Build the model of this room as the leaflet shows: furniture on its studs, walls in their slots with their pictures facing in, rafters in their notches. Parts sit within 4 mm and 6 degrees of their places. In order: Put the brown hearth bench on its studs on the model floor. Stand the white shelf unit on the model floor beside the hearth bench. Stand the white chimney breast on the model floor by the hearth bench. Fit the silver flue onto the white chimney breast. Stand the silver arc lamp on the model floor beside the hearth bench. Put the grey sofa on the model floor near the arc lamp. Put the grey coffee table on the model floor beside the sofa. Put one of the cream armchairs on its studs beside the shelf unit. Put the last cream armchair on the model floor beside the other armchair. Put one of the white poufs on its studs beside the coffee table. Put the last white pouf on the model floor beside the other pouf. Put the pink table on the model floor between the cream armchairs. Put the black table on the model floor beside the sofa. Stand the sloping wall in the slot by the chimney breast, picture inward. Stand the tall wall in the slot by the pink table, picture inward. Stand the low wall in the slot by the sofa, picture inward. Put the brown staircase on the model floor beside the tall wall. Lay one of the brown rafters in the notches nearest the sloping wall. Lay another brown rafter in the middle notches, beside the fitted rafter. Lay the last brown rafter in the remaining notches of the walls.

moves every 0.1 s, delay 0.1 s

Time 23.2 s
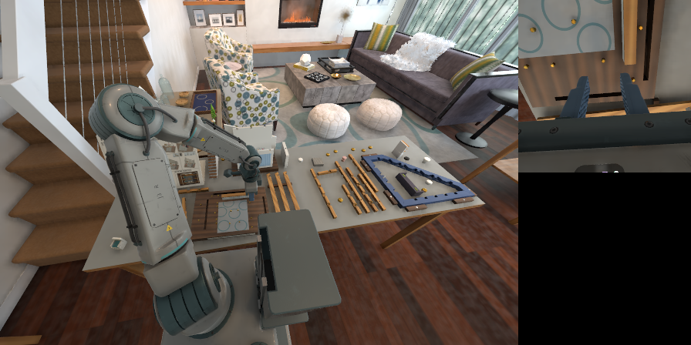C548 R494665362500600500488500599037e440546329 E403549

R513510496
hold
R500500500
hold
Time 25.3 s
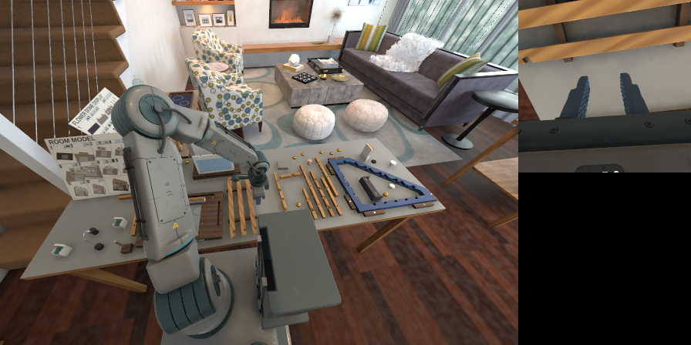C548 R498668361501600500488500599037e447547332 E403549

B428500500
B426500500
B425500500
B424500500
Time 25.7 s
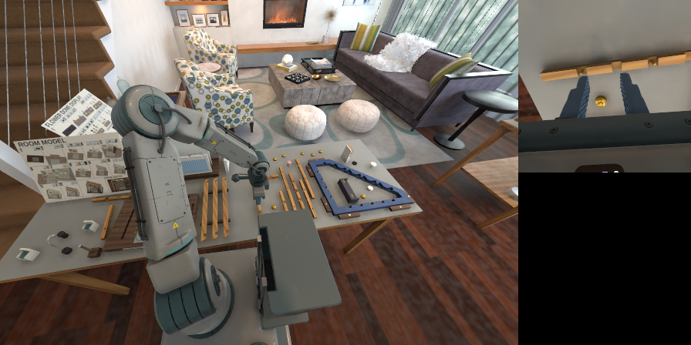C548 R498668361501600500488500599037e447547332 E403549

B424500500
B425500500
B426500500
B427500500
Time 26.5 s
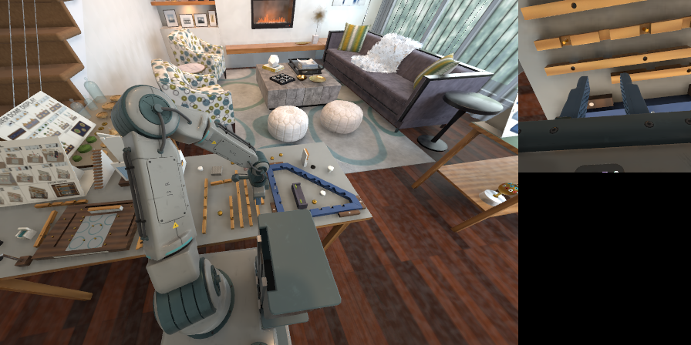C548 R498668361500600500488500599037e446547332 E403549

B439500500
B443500500
B447500500
B451500500
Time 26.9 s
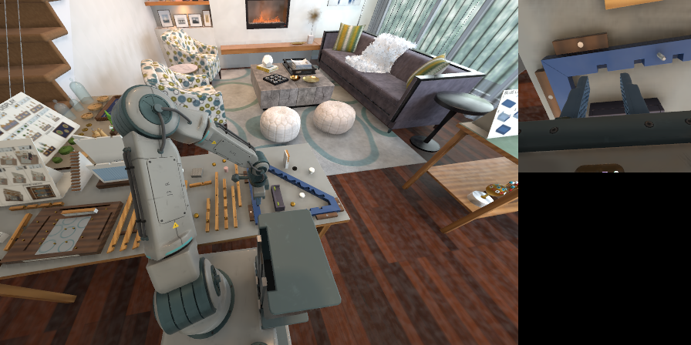C548 R498668361500600500488500599037e445547331 E403549

B456500500
B461500500
B466500500
B471500500
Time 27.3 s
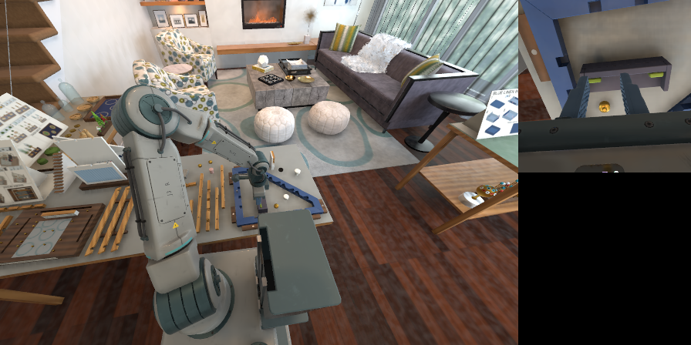C548 R498668361500600500488500599037e445547331 E403549

B477500500
B483500500
B488500500
B494500500
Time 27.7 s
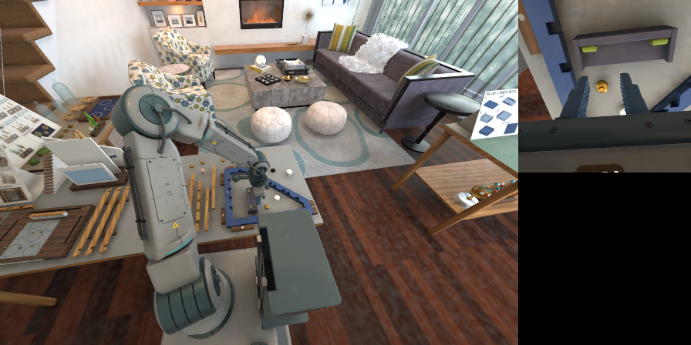C548 R498668361500600500488500599037e443547331 E403549

hold
hold
R500498511500492500519
R502495523500482500500
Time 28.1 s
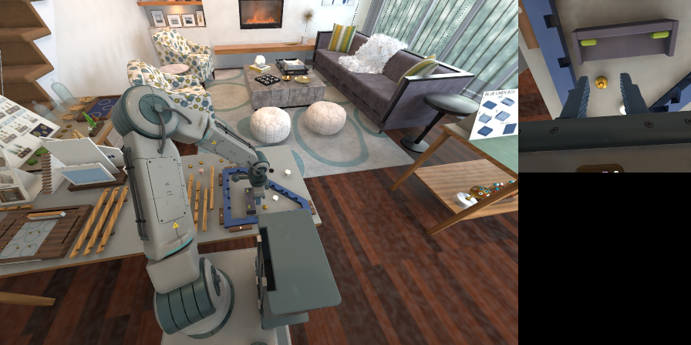C548 R498668362500600500487500599037e443547331 E403549

R502492535500473500500
R503490543500467500500
R503489548500463500500
R503489549500462500500
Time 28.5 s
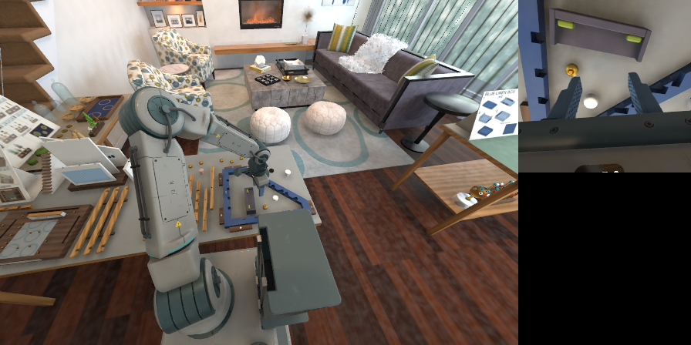C548 R498664378500600500447500585056e446550335 E403549

R503489548501463500500
R503489548501463500500
R503488549501462500500
R503488549500462500500
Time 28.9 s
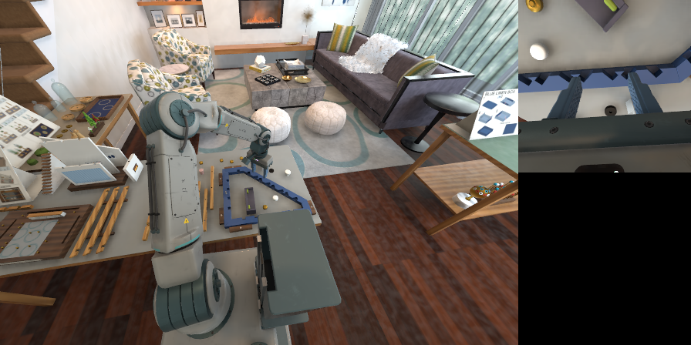C548 R499660399500600500410500543056e453555341 E403549

R503489547500464500500
R503490545501466500500
R502492536501472500500
R501494525501480500500
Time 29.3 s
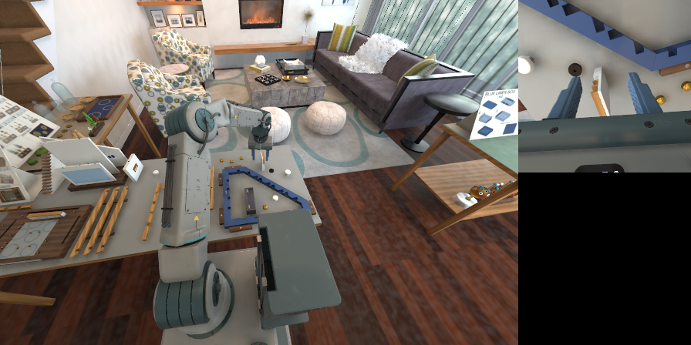C548 R500655418500600500400500492056e461564347 E403549

R501497513501490500500
R500499505
R500500501500500500500
hold
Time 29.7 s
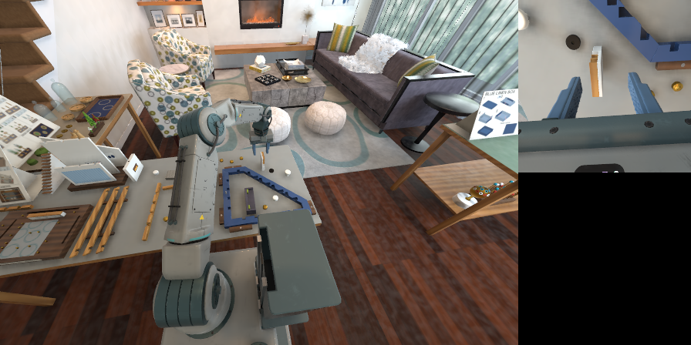C548 R500654423500600501402500479056e462566349 E403549

hold
R505510506500503500486
R509522513500505500500
R507535511e504528514
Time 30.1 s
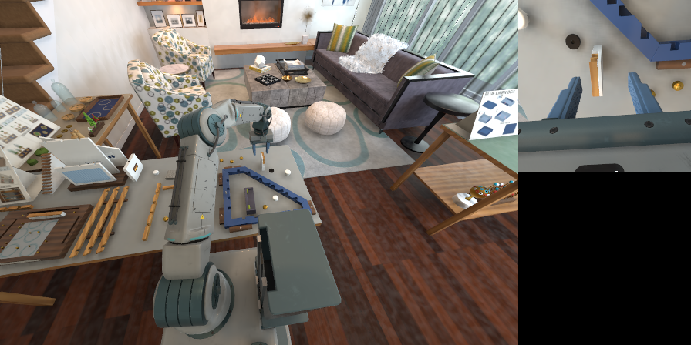C548 R501657425500600500402500482042e465571352 E403549

R502539504
R500532500
R500522500
R500511500
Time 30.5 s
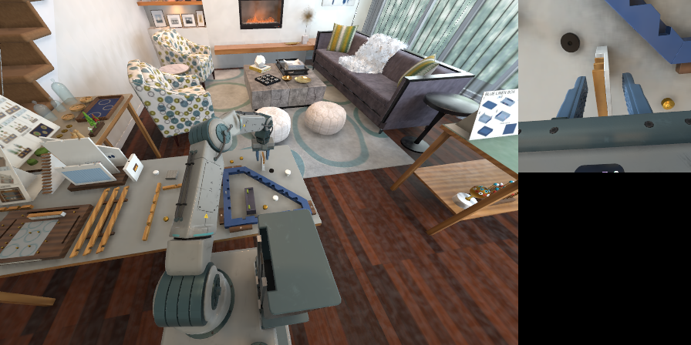C548 R503671427500600500401500483042e465579355 E403549

R500503499
hold
R500500500501501500460
R500500500500501500460
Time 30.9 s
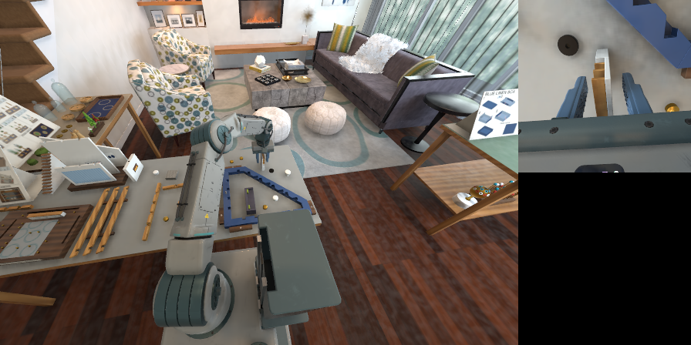C548 R503673427500600500401500484042e465579355 E403549

R500499500500500500460
R500499500500500500484
hold
R500500500
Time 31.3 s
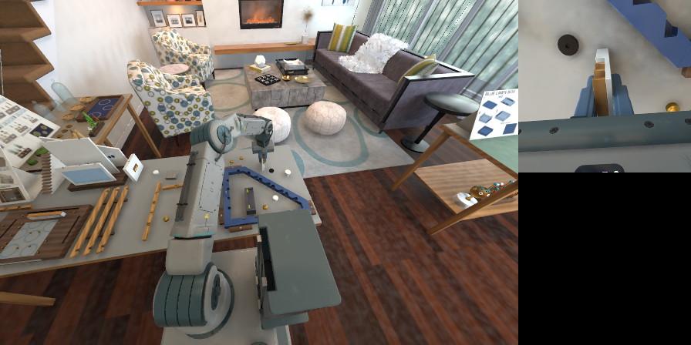C548 R503673427500600501401500484015e465579355 E403549

hold
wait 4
R500493500
R500485500
R499473500
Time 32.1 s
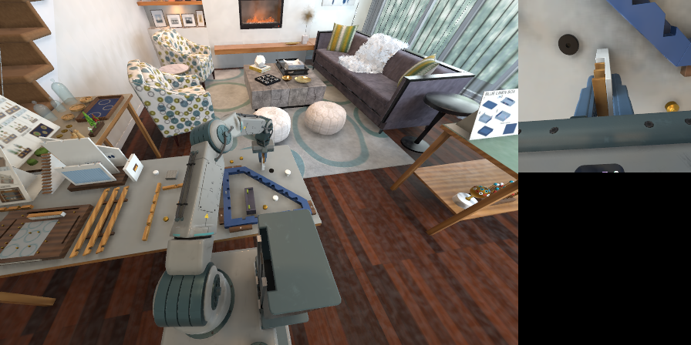C548 R503670427500600501401500484015e465577354 E403549

R499466499
R500466499
R500473500
R500485500
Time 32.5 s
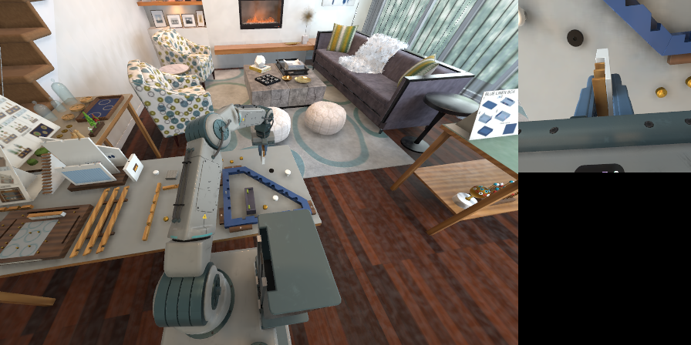C548 R503657427500600501401500484015e464571352 E403549

R500495500
hold
hold
hold
B505500500
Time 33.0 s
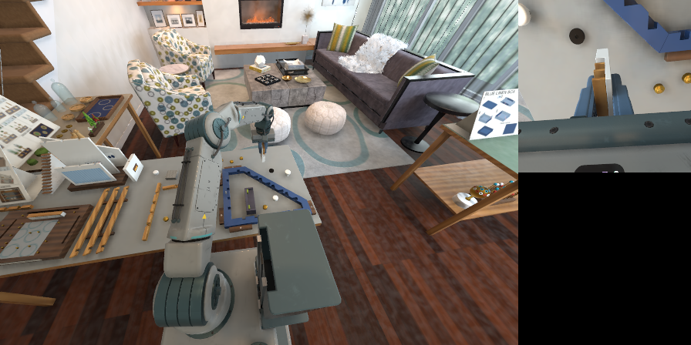C548 R503655427500600501401500484015e465571351 E403549

B513500500
B524500500
B534500501
B544500501
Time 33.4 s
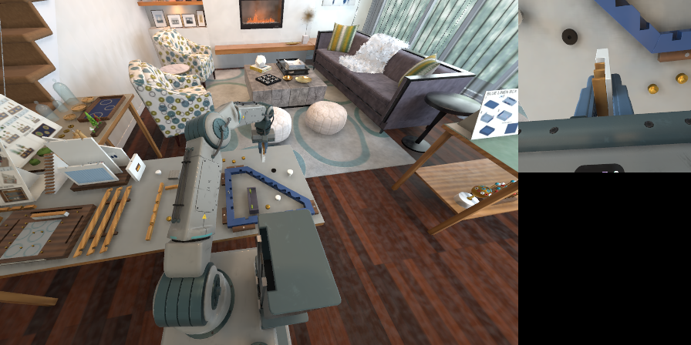C548 R502655427500600501401500484015e462571351 E403549

B551500501
B558500501
B563500502
B567500502
